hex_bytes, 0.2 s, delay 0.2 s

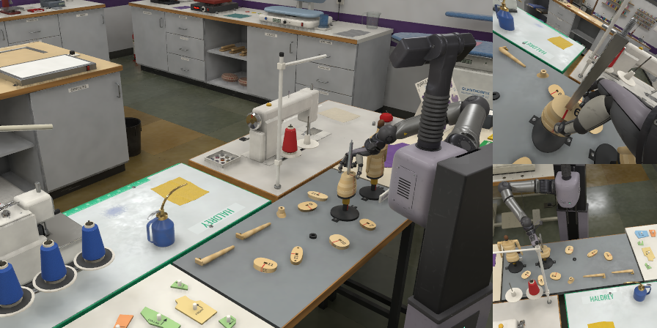R 380 861 1722, -27 91 -30, -73 2 69, 41, tips 12 2 104, 13 76 105, 5 36 62, -8 34 55. Base. Camera 1795, 0 43 90, 100 0 0

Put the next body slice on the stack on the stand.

7B67EF7CB74F7979AB7A8800800800800800800800800800800800800800800800
